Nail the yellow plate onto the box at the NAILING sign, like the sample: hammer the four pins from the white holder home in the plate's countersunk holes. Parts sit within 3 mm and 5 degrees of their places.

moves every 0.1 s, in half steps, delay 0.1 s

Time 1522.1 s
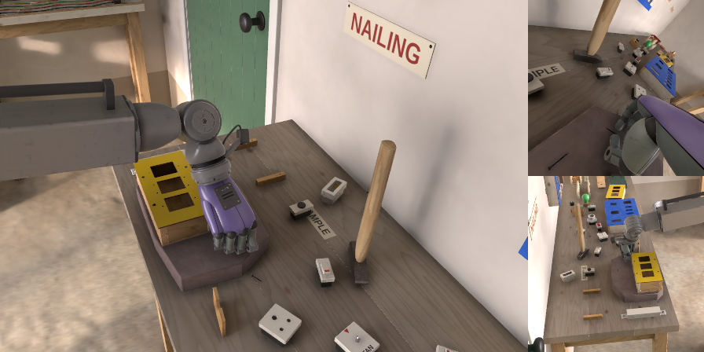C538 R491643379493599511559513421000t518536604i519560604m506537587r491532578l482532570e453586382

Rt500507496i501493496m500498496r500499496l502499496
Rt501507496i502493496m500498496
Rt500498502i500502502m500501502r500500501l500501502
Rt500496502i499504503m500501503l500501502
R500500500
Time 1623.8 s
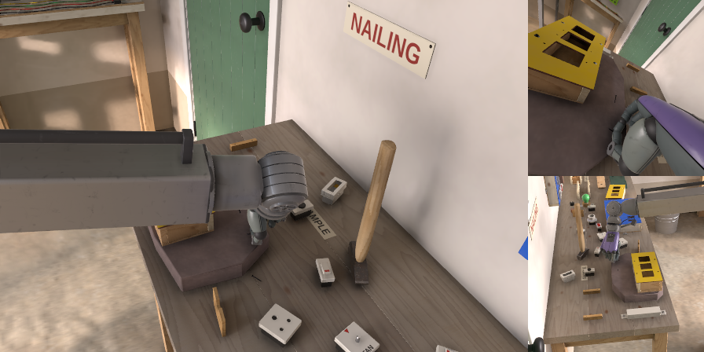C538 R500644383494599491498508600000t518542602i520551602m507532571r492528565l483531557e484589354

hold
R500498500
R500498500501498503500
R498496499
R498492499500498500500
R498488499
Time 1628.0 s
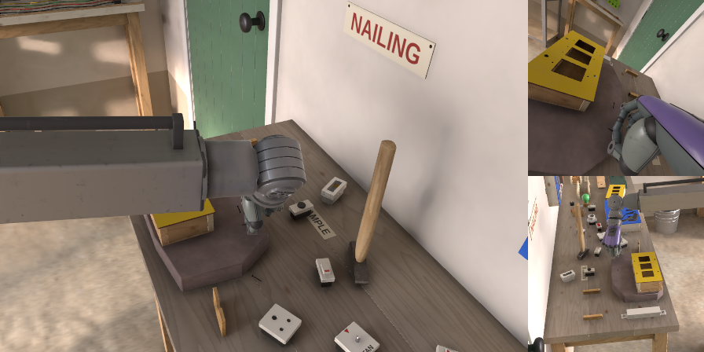C538 R498637382493599491497509600000t518543603i522552603m506538587r492529564l483531556e482582353

Rm499504506
Rm499504506
Rm500504505
Rm500505505
Rm500505505
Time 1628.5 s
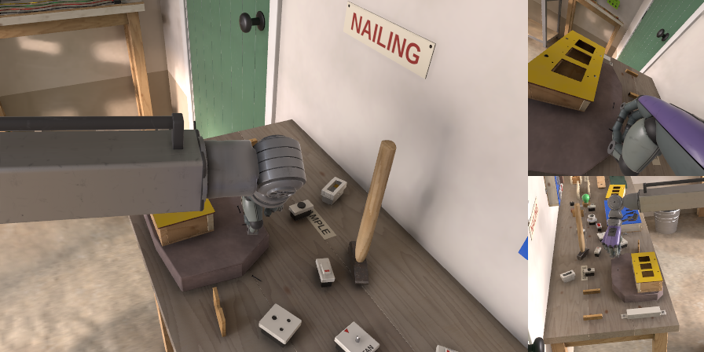C538 R498637382493599491497509600000t518543603i522552603m505544596r492529564l483531556e482582353

Rm500505505
Rt500498500i498498498m501490489r499502513l499501514
Rt500501499i498496497r499501511l499501512
Rt501503498i500495496r499501504l500500506
Ri501495496m501497495r500499496l501500497
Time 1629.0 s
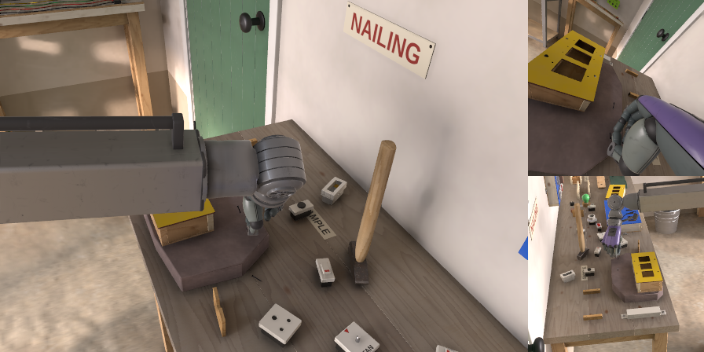C538 R498637382493599491497509600000t517541603i520552602m506538589r491530575l482531567e482582353

Rm500498496r500499496l502500496
Ri499496497m500498496r500499496l502500496
Rm500498496r500499496l501500496
Rm501498496r500499496
Rt501504498m501498496r500499496l500500497
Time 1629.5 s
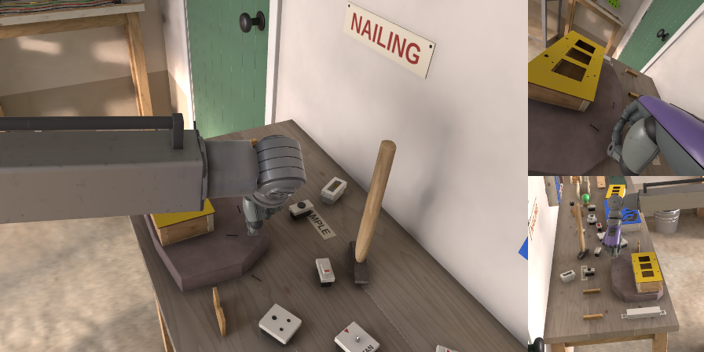C538 R498637382493599491497509600000t517542603i520552602m506535583r492529569l483531560e482582353

Rt501500500i500499499m500499496r500500496l500500499
Ri500500499m500499496r500501498l500500502
Rr500501500l500500504
Rt500501499m500500498r500501502
Rm500501500l501500504
Rr500500501
Rt500501500m500500501
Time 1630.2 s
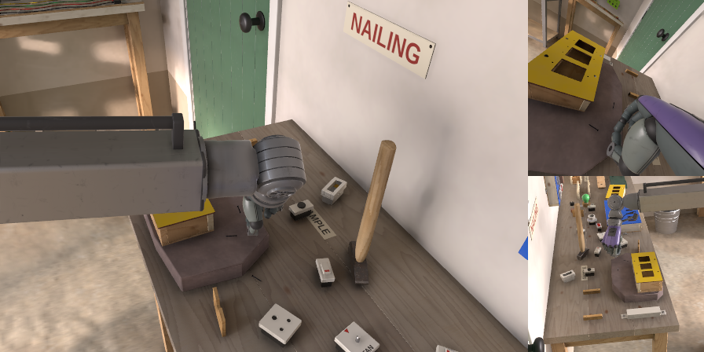C538 R498637382493599491497509600000t517541603i520553601m507534577r492529570l483531562e482582353

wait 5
Rt501502500i501498500
hold
Ri500498499
hold
hold
R491500496m500500501r499500500l500501502
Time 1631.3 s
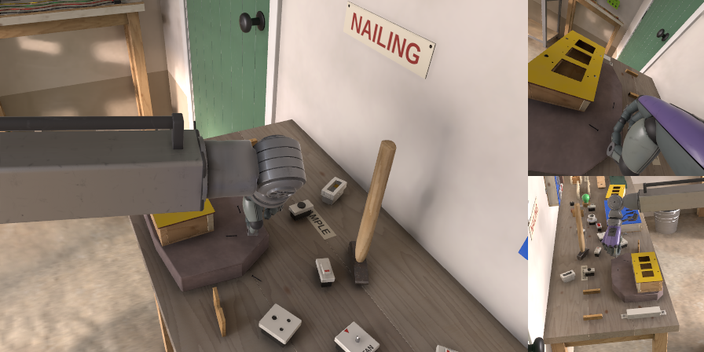C538 R498637382493599491497509600000t517541604i520552602m507533578r492529570l483531562e482582353

R482504495t500499499i500501500m500501503r499501502l500500502
R473508494t500496502i499505502m500501505r499502504l500501504
R471510493t500495501i499507502m500501506r500502505l500501505
R474510492i499506502m500501505r500501503
R478508493r500500502
